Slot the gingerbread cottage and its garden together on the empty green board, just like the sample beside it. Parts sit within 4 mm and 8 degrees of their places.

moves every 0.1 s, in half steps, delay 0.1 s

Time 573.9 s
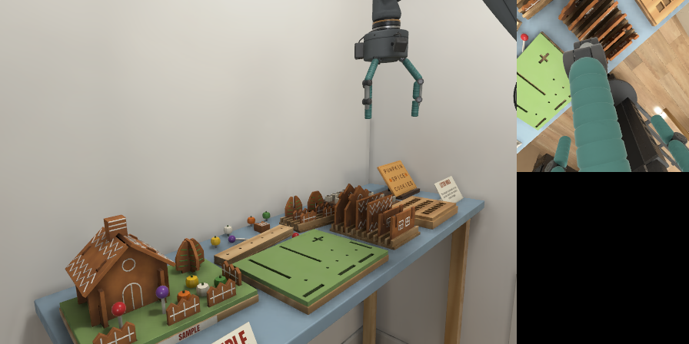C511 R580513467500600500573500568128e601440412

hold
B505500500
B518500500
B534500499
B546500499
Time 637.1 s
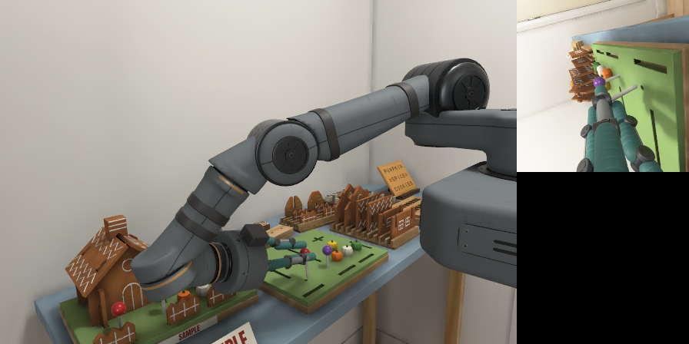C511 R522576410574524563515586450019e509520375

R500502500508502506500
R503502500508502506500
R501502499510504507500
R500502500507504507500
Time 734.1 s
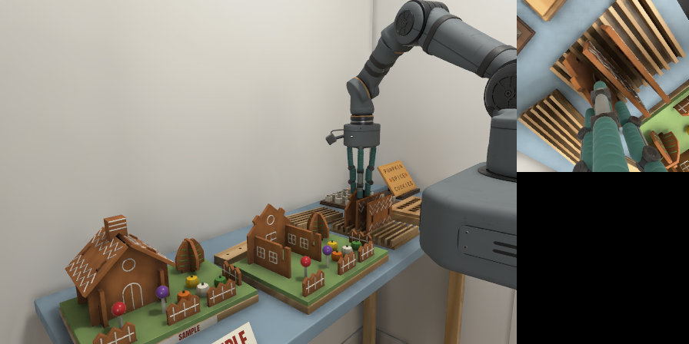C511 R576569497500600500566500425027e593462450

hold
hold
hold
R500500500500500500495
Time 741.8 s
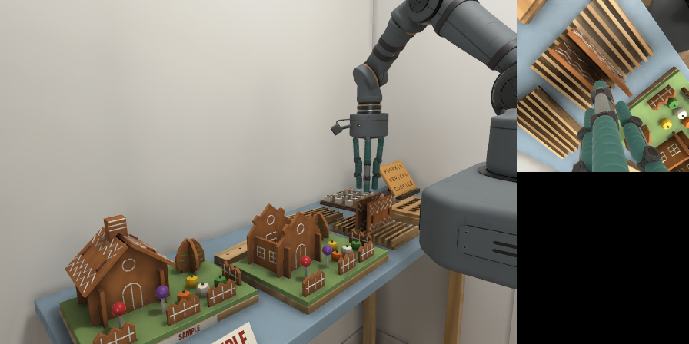C511 R577561486499600500566500425032e596453441

R512512519
R503504506
hold
hold
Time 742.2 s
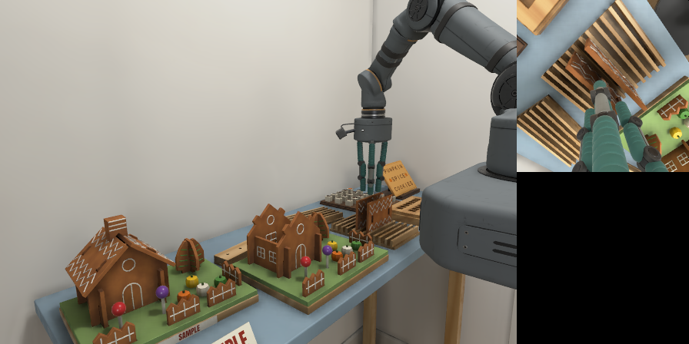C511 R581564490499600500567501425032e597456445

R500508500
R501518499
R501530499
R500534500
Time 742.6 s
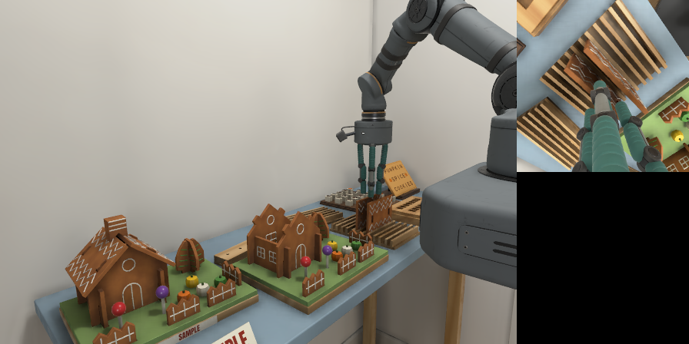C511 R581567490500600501566501425032e597457445

R499536501
R499532501
R499520499
hold
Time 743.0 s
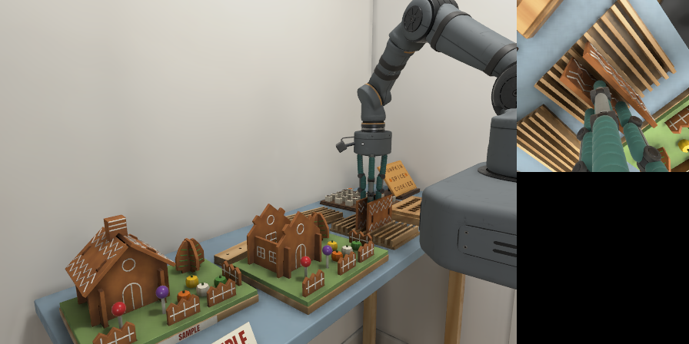C511 R581573490500600500566500425032e596461448

hold
R500500500500500500476
hold
hold
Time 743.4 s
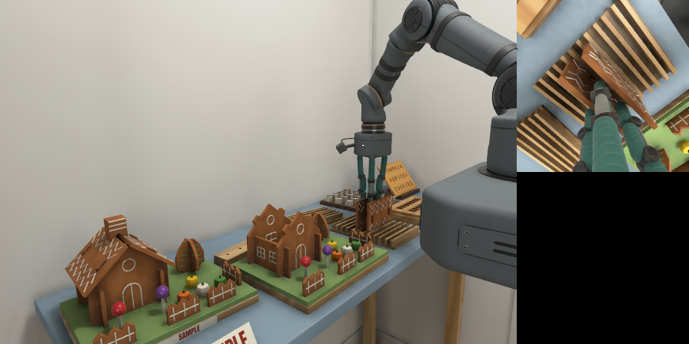C511 R581574490500600500566501425028e596461448

hold
hold
hold
hold
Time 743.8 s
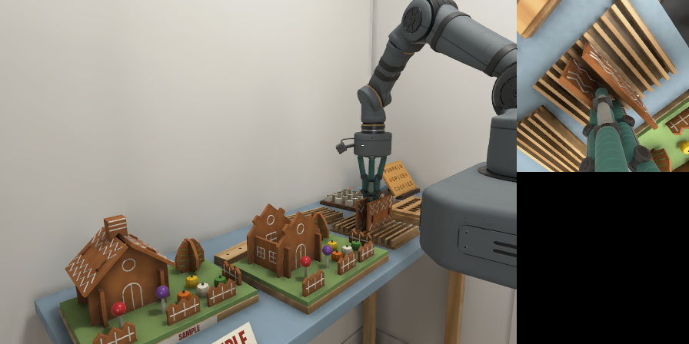C511 R581574490500600500566501425013e596461448

R500500500500500500495
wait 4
R500474500
R500446500
R500416497
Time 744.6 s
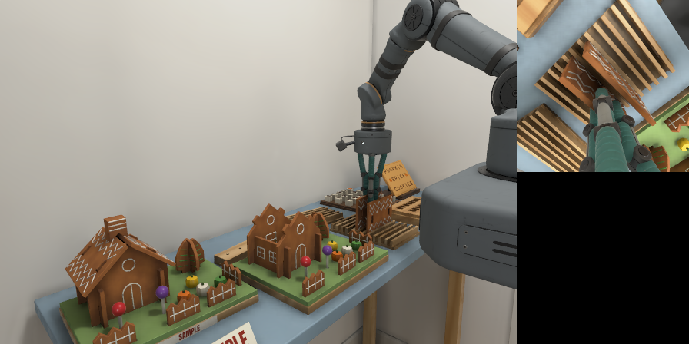C511 R581571491499600501566501425013e596460447

R496402496499502499500
R483400483492512500500
R464410468484520501500
R451432458480526500500
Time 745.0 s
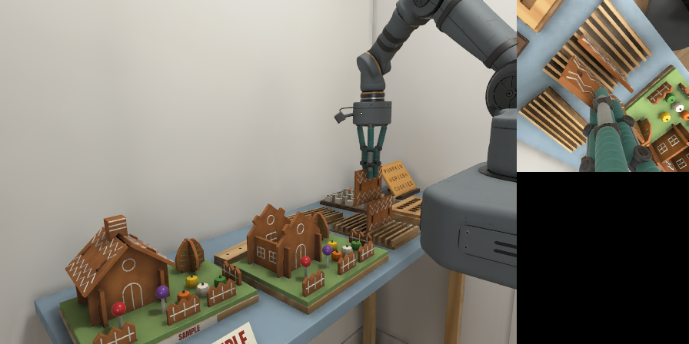C511 R579551488499600497562499422013e597450441

R446450452477530500500
R446462452477532500500e476502501
R446464452479532501500
R447464451479532501500
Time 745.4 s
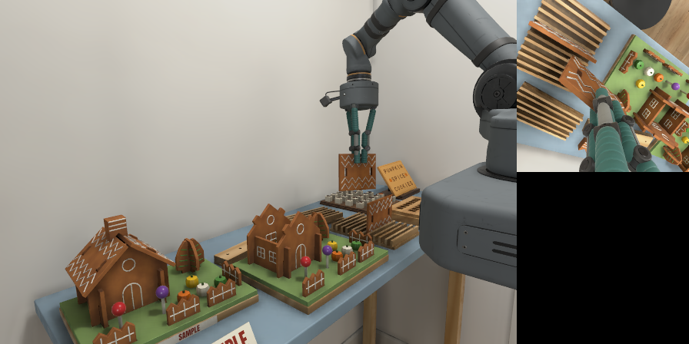C511 R568540478497598483544486411013e592448439

R444462451477532502500
R441466451477530502500
R443470452479530501500
R446476452479532501500
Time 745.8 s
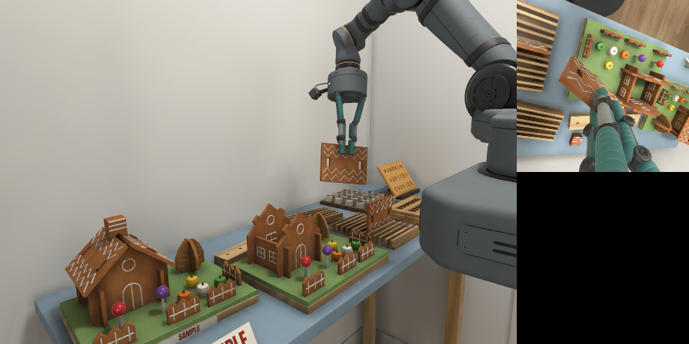C511 R557533469491595471525474407013e587447439

R446482452479532501500
R446490452477532502500
R446496455479530501500
R444502454479530501500
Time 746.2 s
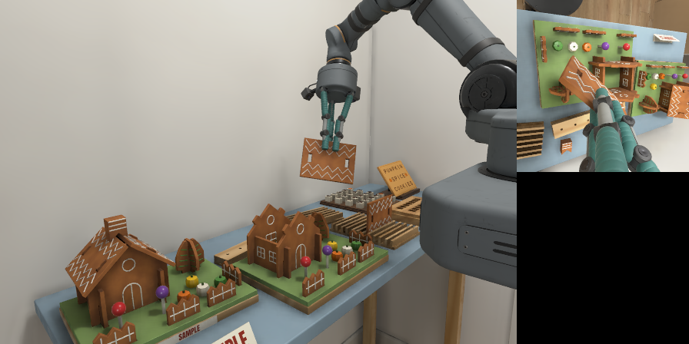C511 R544529458481589458501457409013e584446438

R443508452479530501500
R444514454479532501500e496508496
R446520455480532503500
R447524454480532503500
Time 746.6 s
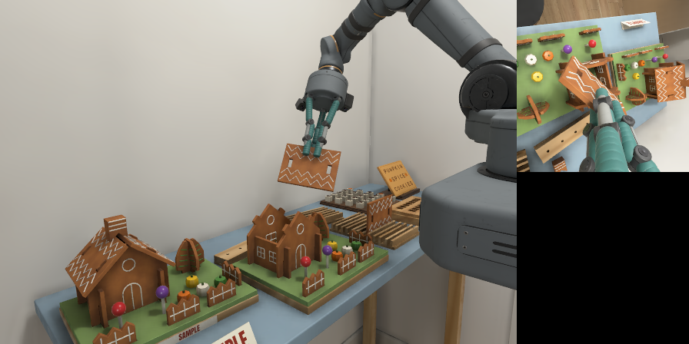C511 R531532448470582450481444419013e581447437

R446526455480532503500
R443528455479532501500
R443528455479532501500
R446528455480530503500
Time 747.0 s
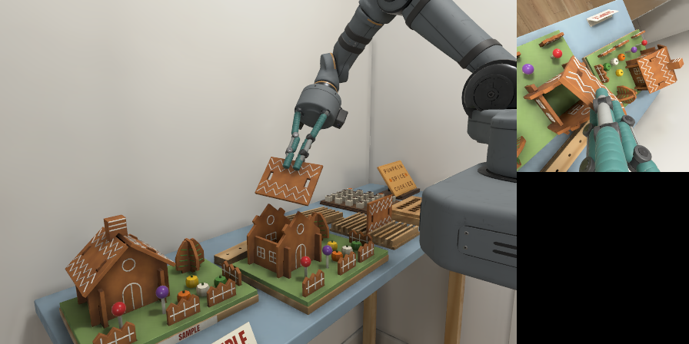C511 R519537438457573447464432436013e579449437

R447532457482530501500
R458554465484526501500
R469576477489518500500
R490572496494510500500
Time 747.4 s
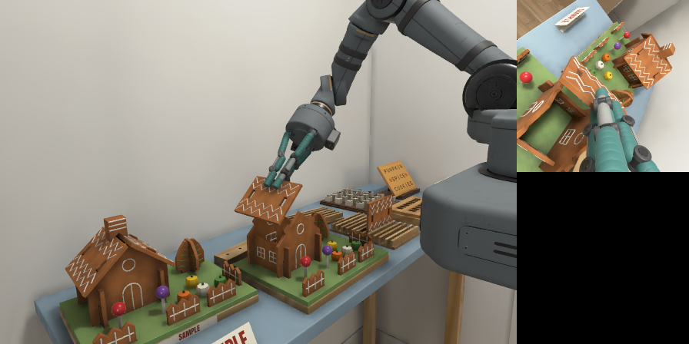C511 R509547429446566447453425454013e573452437

R506554506
R510528507e504522510
hold
hold
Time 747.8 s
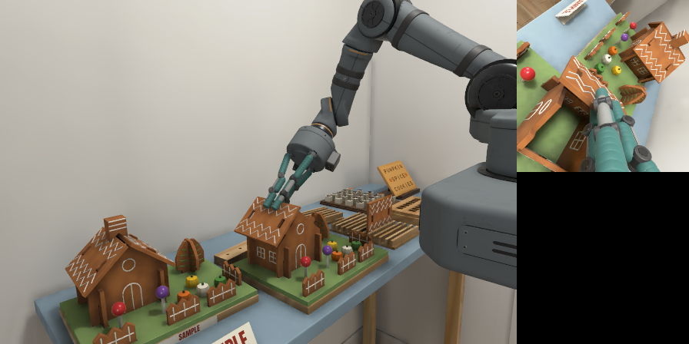C511 R509557430444565448452424456013e570460442

R500500500
hold
R504506504
R508510506
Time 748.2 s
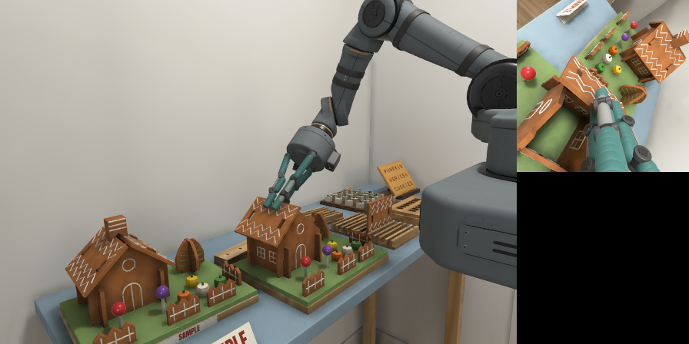C511 R509557430445565448452424456013e571460442

R507512507
R508512509
R508514509501498501500
R511516509
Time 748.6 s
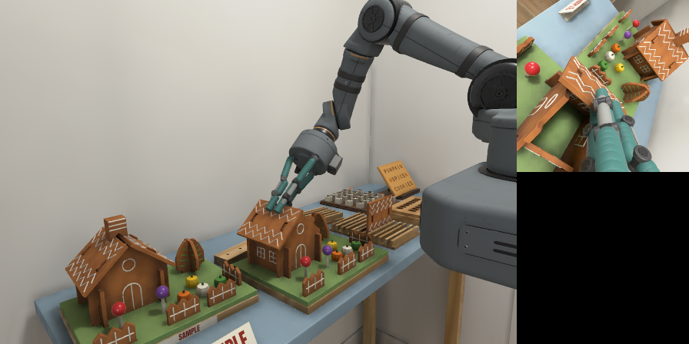C511 R511559431444564448453424456013e571462444

R507512507501500499500
hold
hold
R504508504
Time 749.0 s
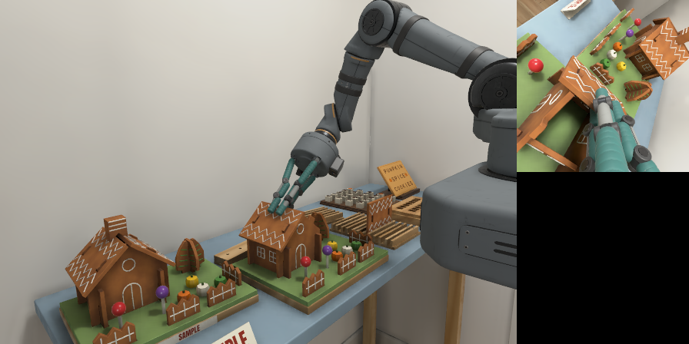C511 R511560432444564448453423456013e571463445

R506512506
R507512507
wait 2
R503506503
R500502500503500497515
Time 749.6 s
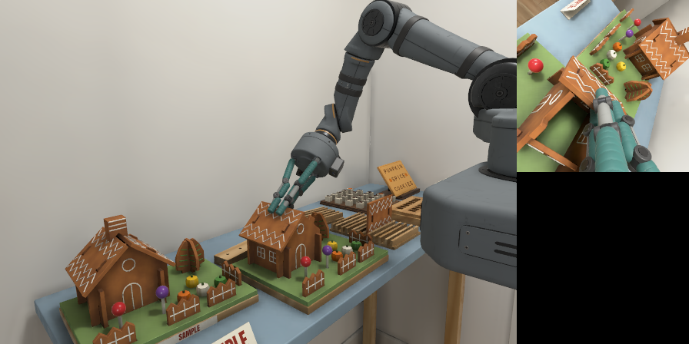C511 R511560432444564448453423456013e572463445

hold
hold
R500500500
hold
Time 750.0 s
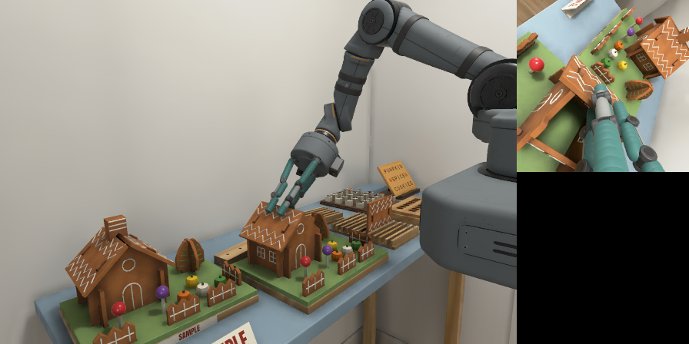C511 R512561432445565448452424456028e571463444

hold
hold
hold
R513486513
R528470526500498500504
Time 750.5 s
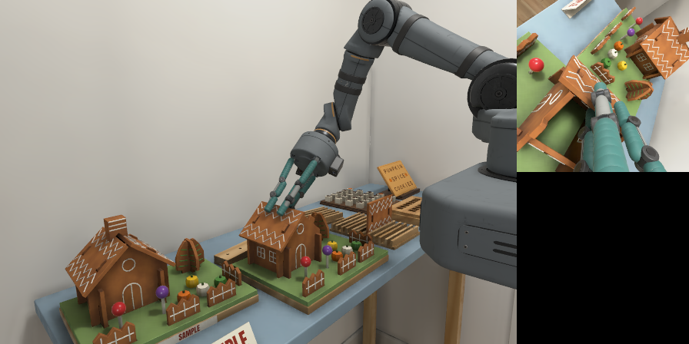C511 R511560432445565448452424455028e571462444

R539466532503492494500
R541476528509482489500
R535488522512476483500
R532496519513472482500
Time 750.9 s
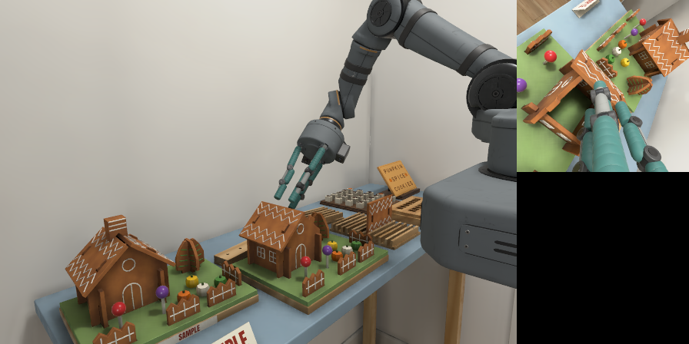C511 R518555437448568448452426452032e576458444

R532500516514470480500
R532500516514470480500
R531500515514470480500
R531502515514470480500
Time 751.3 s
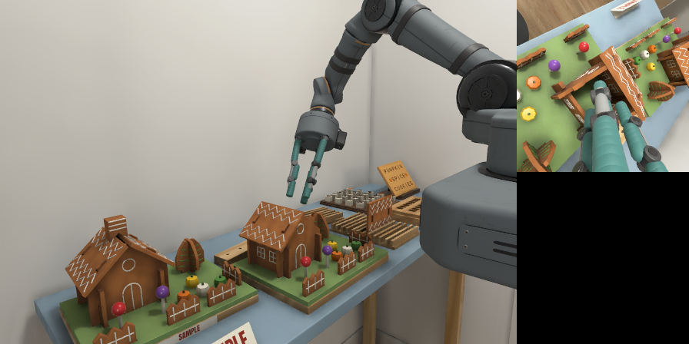C511 R525554441469578446455438436032e572456443

R531502515516470479500
R531500515514470480500
R529498516514470480500
R529500516514470480500
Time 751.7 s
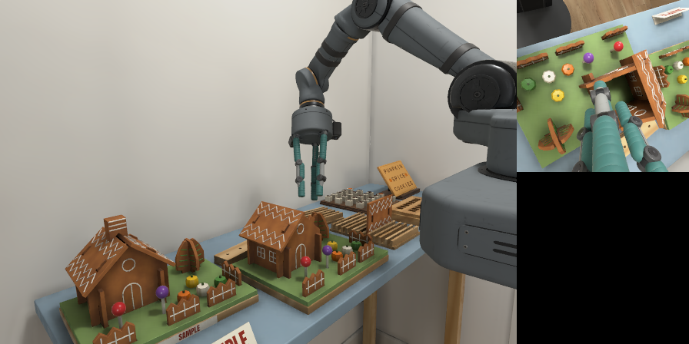C511 R532554444492587451463452421032e566455441

R531500517514470480500
R532502516514470480500
R529504516514470480500
R529506516514470480500
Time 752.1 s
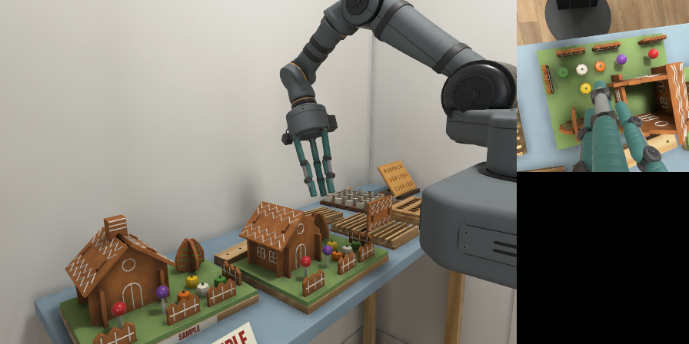C511 R538553448514591462476466409032e560454438

R529508516516470479500
R531510517516472479500
R529512519514472480500
R529512519514472480500
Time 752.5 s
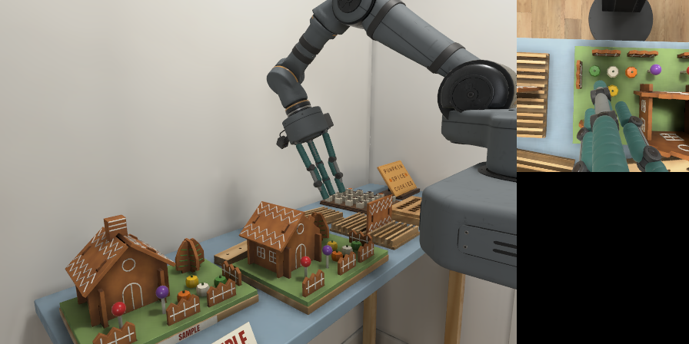C511 R546555452536591479494480402032e555454435

R529514519514470480500e478512483
R528516517514470480500e482518481
R529518519514470480500e478516483
R529520519514470480500
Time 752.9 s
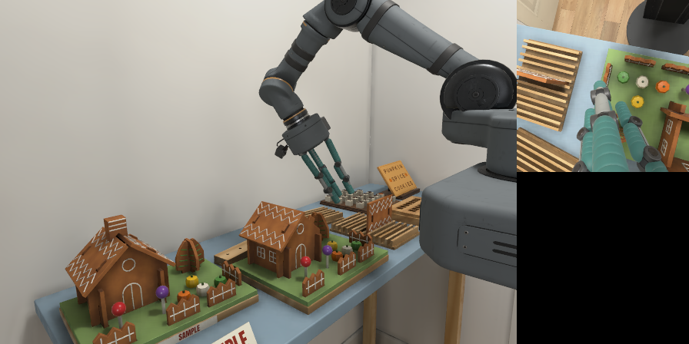C511 R552558456551586498513489401032e550456431

R527520519514472480500
R527520519514472480500
R528518520516470482500
R529518519516470482500
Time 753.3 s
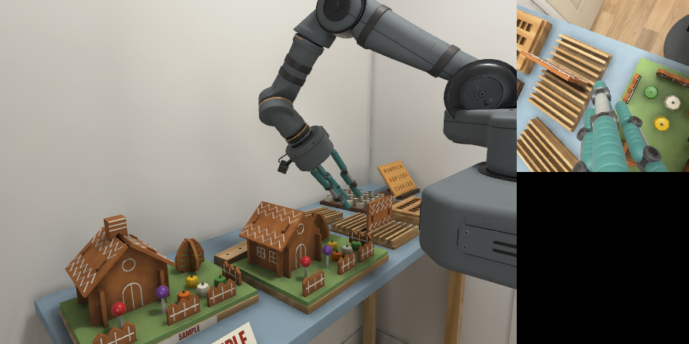C511 R558562460562576519533496406032e545460427

R528518517514472480500
R525518517514472480500
R524518519513472482500
R524516519514472483500
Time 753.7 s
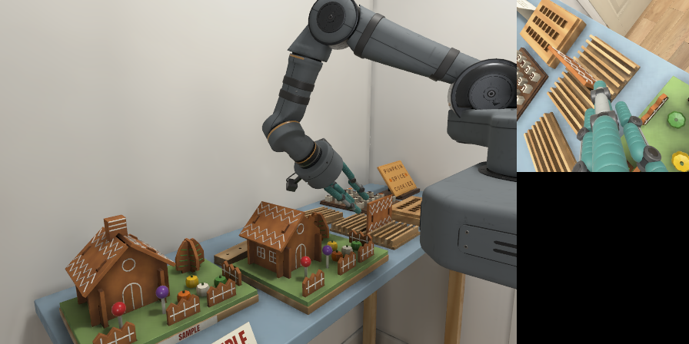C511 R564566464565566538550500414032e540466423

R524514516512478486500
R520514514507484490500
hold
R503502503501498499500
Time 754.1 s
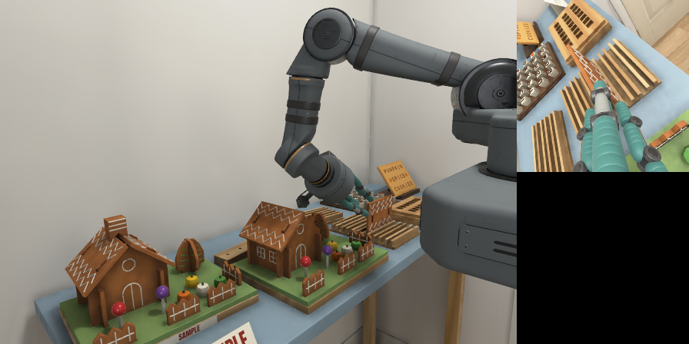C511 R569570468563553556566500425032e537473421

R500500500
hold
hold
R506504503
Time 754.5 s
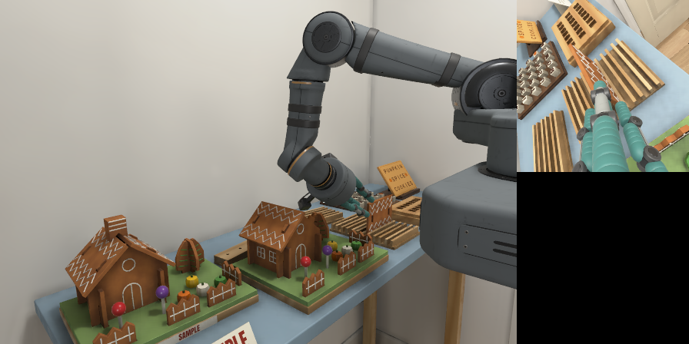C511 R569570469563552557567500426032e537474421

R511508506
R517512512
R520514517
R521516519
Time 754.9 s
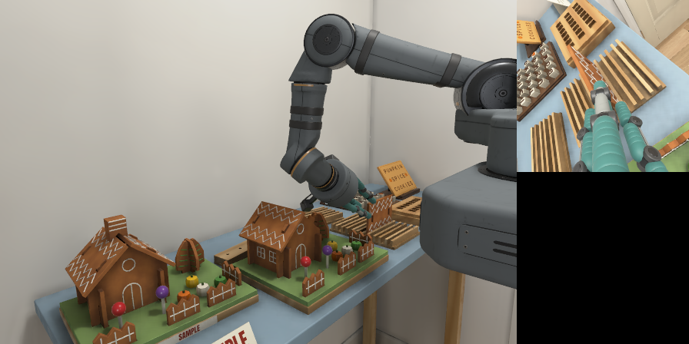C511 R571572470563553557567500426032e538475422

R518514516
R510508510
R503504503
hold
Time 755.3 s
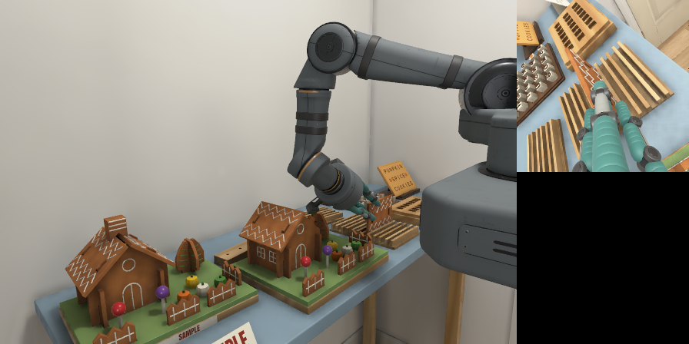C511 R575574473563553557567500426032e540478425

R500500500500500500476
hold
hold
hold
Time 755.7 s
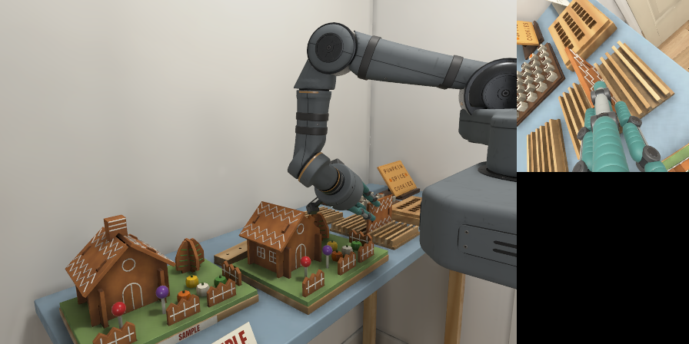C511 R575575473563553557567500426028e540478425

hold
hold
hold
hold
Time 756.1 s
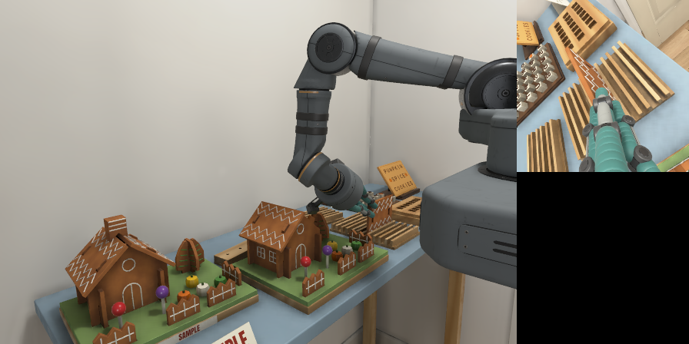C511 R575575473563553557567500426014e540478425

hold
hold
R500486500
R500470500
R501454499
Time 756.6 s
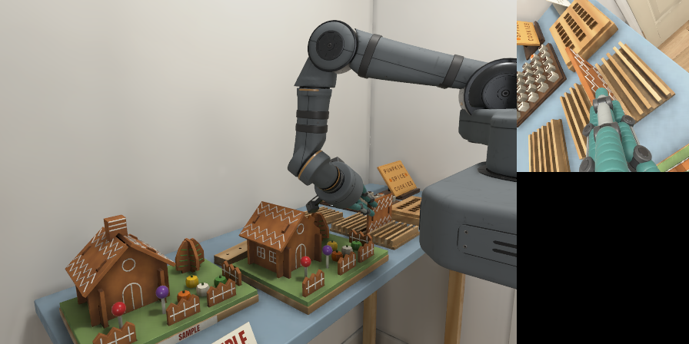C511 R575573473563553557567500426013e541477425

R500446497
R500452497
R500466500
R501484501
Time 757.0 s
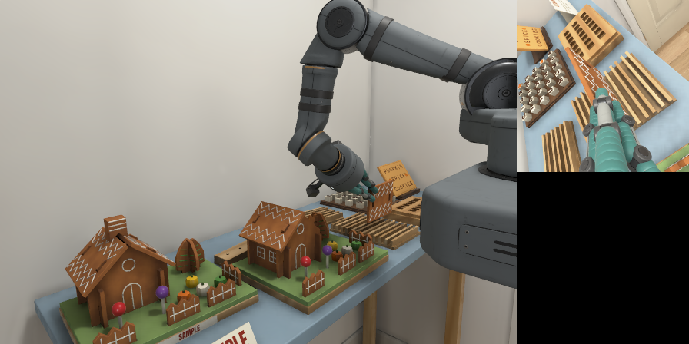C511 R575563473563553557567500426013e544468423

hold
hold
hold
B496500500
